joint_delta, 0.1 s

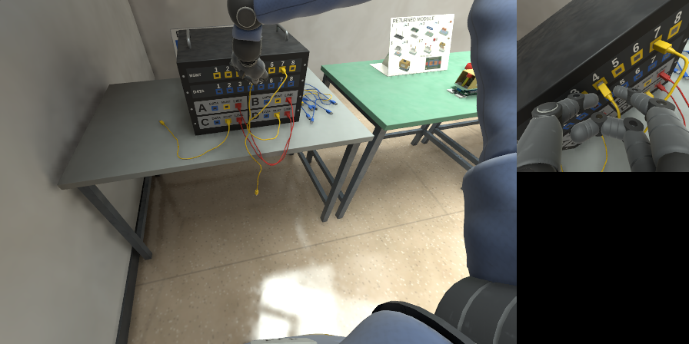R joints 119 31 -118 107 -67 -31 -65, 952 -187 1065, 77 -16 -62, -49 -77 -41, 0, tips 0 -19 171, 15 27 178, -15 -25 119. Torso joints 600. Base. Head -14 46. Camera 135 -24 1416, 67 -16 -73, -24 -97 0

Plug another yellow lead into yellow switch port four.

Rt500504498i500500500m500500500 B500500500 E500500
